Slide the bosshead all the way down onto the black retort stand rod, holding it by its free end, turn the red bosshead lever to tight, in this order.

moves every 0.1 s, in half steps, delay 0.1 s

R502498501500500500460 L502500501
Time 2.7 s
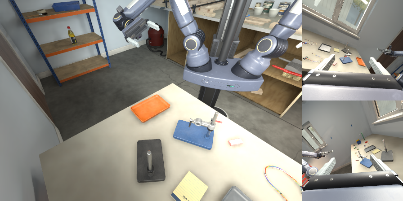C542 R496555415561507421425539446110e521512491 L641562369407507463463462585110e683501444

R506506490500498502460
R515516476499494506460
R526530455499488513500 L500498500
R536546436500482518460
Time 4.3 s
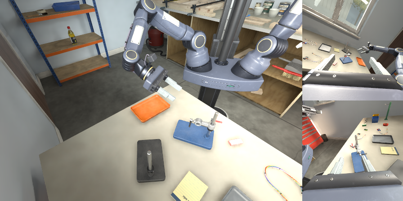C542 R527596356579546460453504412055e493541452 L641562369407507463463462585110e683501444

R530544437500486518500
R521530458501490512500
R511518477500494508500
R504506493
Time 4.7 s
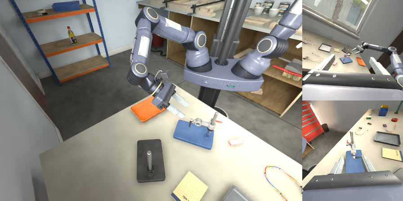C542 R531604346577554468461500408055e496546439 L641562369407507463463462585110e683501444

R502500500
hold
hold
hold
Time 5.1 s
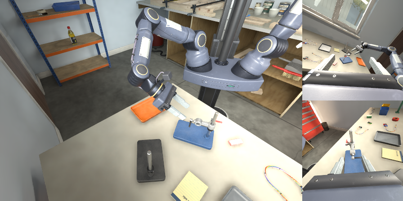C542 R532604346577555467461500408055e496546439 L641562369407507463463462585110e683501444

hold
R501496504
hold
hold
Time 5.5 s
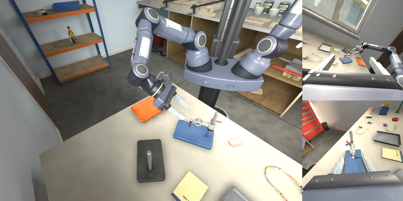C542 R532604346577555467461500408055e496545439 L641562369407507463463462585110e683501444

hold
R516508496
R530518489
R543528484
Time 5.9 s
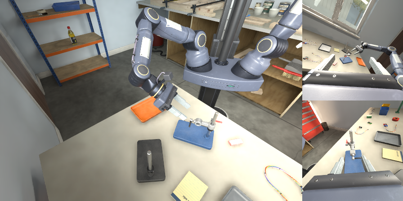C542 R535606345577555467461500408055e496546438 L641562369407507463463462585110e683501444

R547532481
R543528484
R532520486e502516483
R524514490e499514488
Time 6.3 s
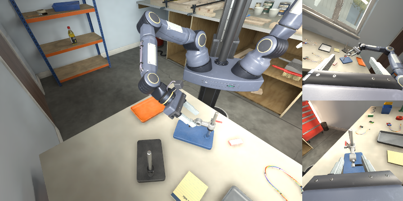C542 R543612341577555467461500408055e497549433 L641562369407507463463462585110e683501444

R519512495
R514506497
hold
hold
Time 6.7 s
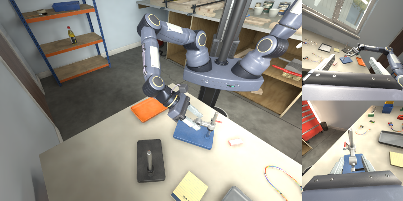C542 R545613340577555467461500408055e497550432 L641562369407507463463462585110e683501444

hold
R499498502500500500460
R499498502500500500460
R499498502500500500460
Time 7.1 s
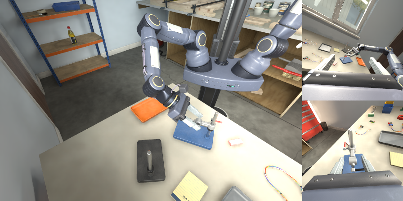C542 R545613341577555467461500408055e497550432 L641562369407507463463462585110e683501444

hold
R500498502500500500460
R500500500500500500472
hold
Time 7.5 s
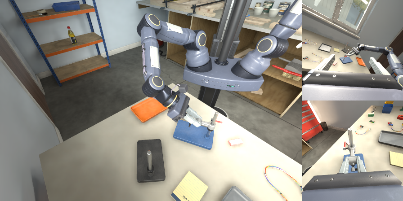C542 R545613340577555468461500408022e497550432 L641562369407507463463462585110e683501444

hold
hold
hold
R500488502500500502500
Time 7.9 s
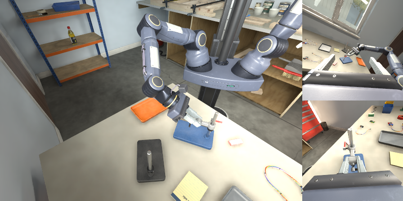C542 R545613340577555468461500408022e497550432 L641562369407507463463462585110e683501444

R500476502501500504500
R500462502501500506500
R500456502
R500452502
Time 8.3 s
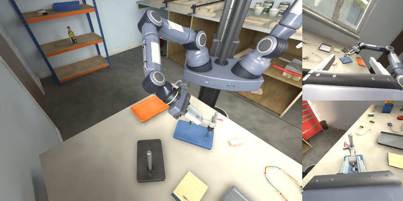C542 R545607341575558468461500408022e499545432 L641562369407507463463462585110e683501444

R500448502
R500444502
R500444502
R500444502
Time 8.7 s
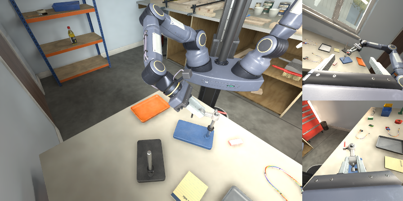C542 R545597341575557468461500408022e501540434 L641562369407507463463462585110e683501444

R500446500
R495446497500504500500
R488450493500510498500
R471466482500522498500
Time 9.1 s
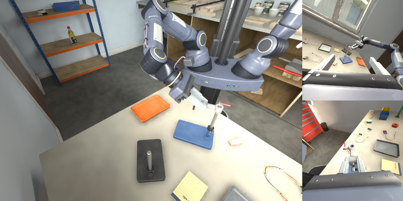C542 R543585339574557465457500410022e504535436 L641562369407507463463462585110e683501444

R454488472500532500500e497494515
R445498466500538500500e495496515
R447500465498540500500
R447500467498540500500
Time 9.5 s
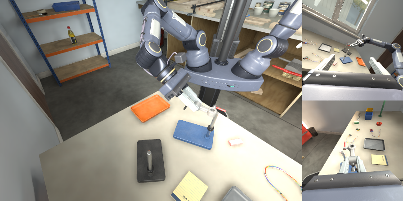C542 R534585333564557449437500422022e503534439 L641562369407507463463462585110e683501444

R447500467500538500500
R445500468500538500500
R445500468500538500500
R446500470500538500500
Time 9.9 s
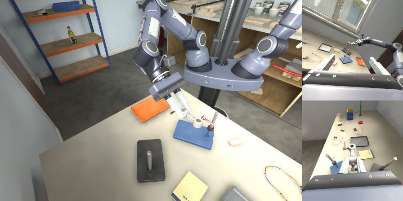C542 R521586325546557432417501445022e505532440 L641562369407507463463462585110e683501444

R445500468500540500500
R445500468498540500500
R445500468498540500500
R444502470500538500500
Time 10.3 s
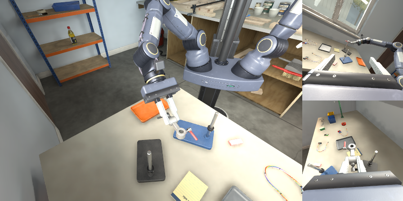C542 R511586318528557423406501467022e508530438 L641562369407507463463462585110e683501444

R446506470500536502500
R454512472500530502500
R468514479498520500500
R481510488498512500500
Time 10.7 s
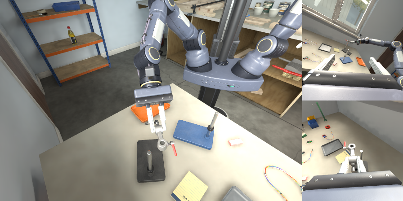C542 R501588312511557419401500487022e511529432 L641562369407507463463462585110e683501444

hold
hold
hold
hold
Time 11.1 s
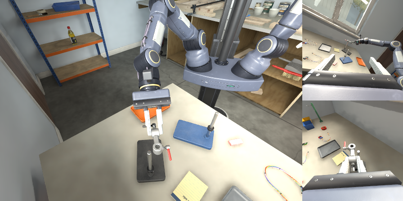C542 R500589312509557418401500489022e512530432 L641562369407507463463462585110e683501444

R490498502
R478498501
R472498503
R474500502
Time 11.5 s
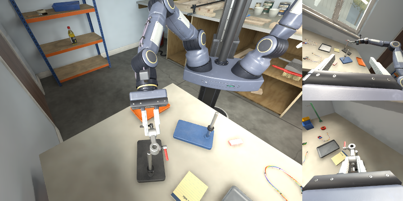C542 R496589312509557418401500489022e511531432 L641562369407507463463462585110e683501444

R484506502
R492510502
hold
hold
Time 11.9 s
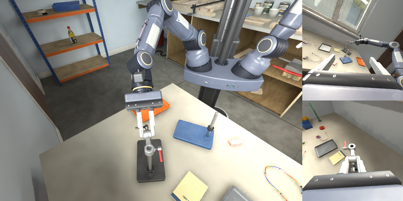C542 R494591312509557418401500489022e509533431 L641562369407507463463462585110e683501444

hold
R500498502
R500500502
R500502502
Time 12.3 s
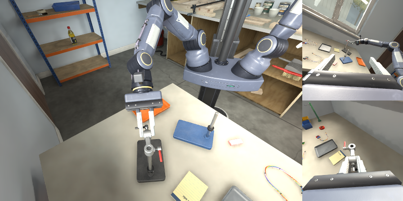C542 R494591312509557418401500489022e509533431 L641562369407507463463462585110e683501444

R500504502
R500504502
R502504501
R502506501
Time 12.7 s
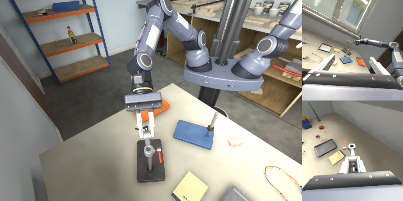C542 R494592312509557418401500489022e509533431 L641562369407507463463462585110e683501444

R502508501
R500498502
hold
R502492500
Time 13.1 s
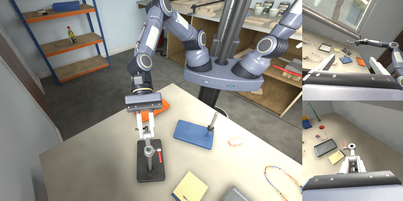C542 R494593312509557419401500489022e509533431 L641562369407507463463462585110e683501444

hold
hold
hold
hold
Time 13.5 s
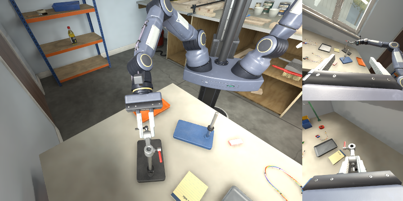C542 R494592312509557419401500489022e509533431 L641562369407507463463462585110e683501444

R500496502
R501498504
R501502504
R501504504
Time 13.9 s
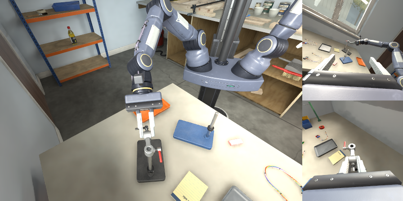C542 R494593312509557418401500489022e509533431 L641562369407507463463462585110e683501444

R500504502
R500506502
R500506502
hold
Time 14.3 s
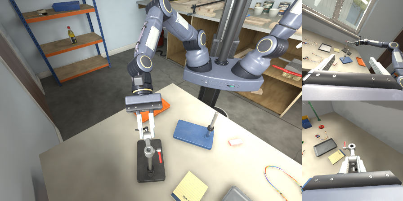C542 R494594312509557418401500489022e508534431 L641562369407507463463462585110e683501444

R500500502
hold
hold
R500506502
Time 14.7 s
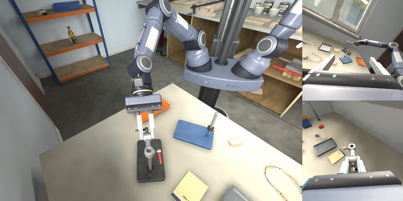C542 R494594312509557418401500489022e508534431 L641562369407507463463462585110e683501444

R500518502
R500528502
R500532502
R500540502
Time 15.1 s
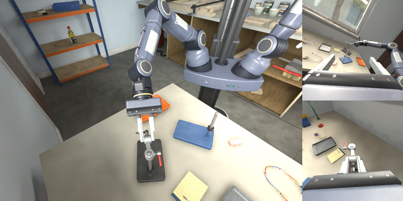C542 R494601312509557418401500489022e506537430 L641562369407507463463462585110e683501444

R500546502
R500548502
R501550504
R500548502
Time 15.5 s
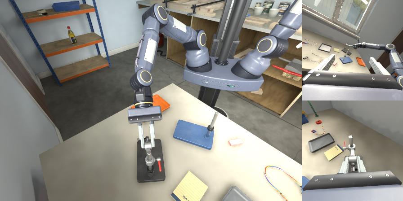C542 R494611312509557418401500489022e503542429 L641562369407507463463462585110e683501444

R500548502
R500536502
R500524502
R501516504
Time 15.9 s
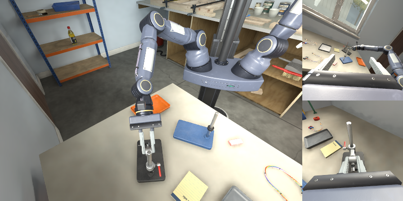C542 R494619312509557418401500489022e501548428 L641562369407507463463462585110e683501444

R500510502
R500504502
hold
hold
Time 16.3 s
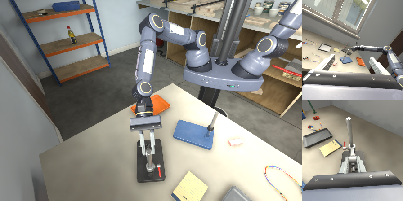C542 R494619312509556418401500489022e500549428 L641562369407507463463462585110e683501444

R500498502500500500500
hold
hold
hold
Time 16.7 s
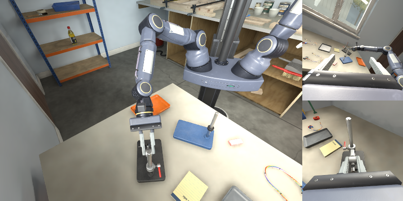C542 R494619312509556418401500489022e500549429 L641562369407507463463462585110e683501444

hold
R500498502500500500540
R500498502500500500540
R500498502500500500540
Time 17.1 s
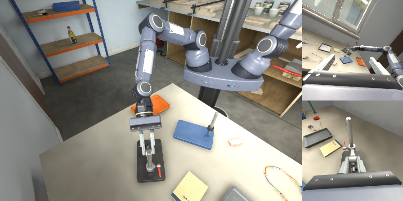C542 R494619312509556418401500489022e500549429 L641562369407507463463462585110e683501444

R500498502500500500540
R500498502500500500540
R500498502500500500540
R502498501500500500528
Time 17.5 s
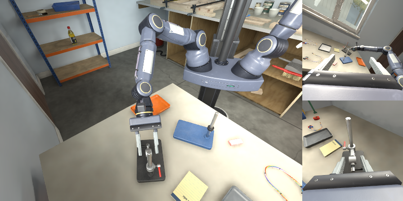C542 R494619312509556418401500489062e500549429 L641562369407507463463462585110e683501444

hold
hold
R500498500
hold
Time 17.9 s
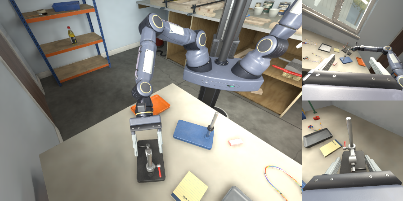C542 R494619312509556418401500489076e500549428 L641562369407507463463462585110e683501444

hold
R492498502
R474498502502500501500
R460500503502506501500
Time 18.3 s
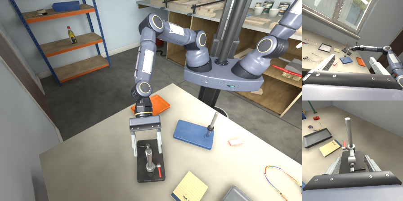C542 R492619312509557418401500489076e500550428 L641562369407507463463462585110e683501444

R463498507500516500500
R469498509500528500500
R476496510500534500500
R480498509500538500500
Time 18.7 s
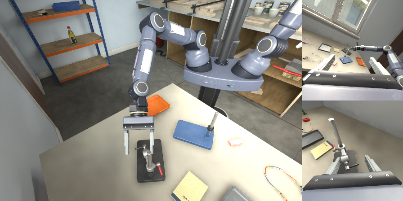C542 R484619313493557418400500509076e502546427 L641562369407507463463462585110e683501444

R481498508500540500500
R484498504500540500500
R485498499500540500500
R490498502500538500500
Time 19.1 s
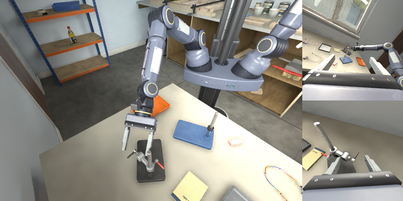C542 R481620313471557423407501536076e514539419 L641562369407507463463462585110e683501444

R496494509500532502500
R503488520500522502500
R509484529
R510488526500504500500
